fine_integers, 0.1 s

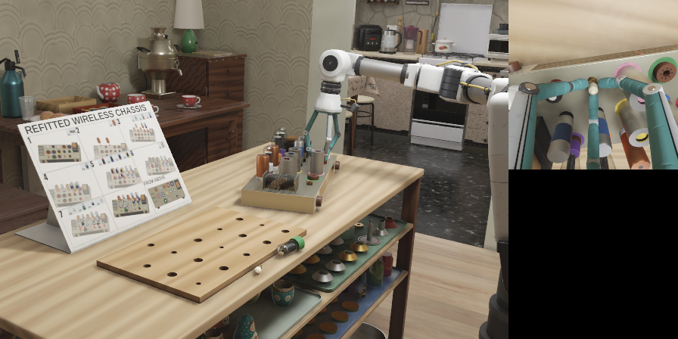R 664 -428 80, 5 7 -100, 34 94 8, 16, tips 0 -15 199, 13 7 199, -12 7 200. Base. Camera -108 1177 548, 51 -81 -28, -84 -54 3
66445,-42786,8013,5308,30512,1216,1640,0,-1468,19904,1292,707,19939,-1232,744,19974,0,0,0

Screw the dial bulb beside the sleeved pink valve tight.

66490,-42771,8007,2339,30792,1169,1879,0,-1532,19903,1373,797,19938,-1400,830,19972,-5,4,-2
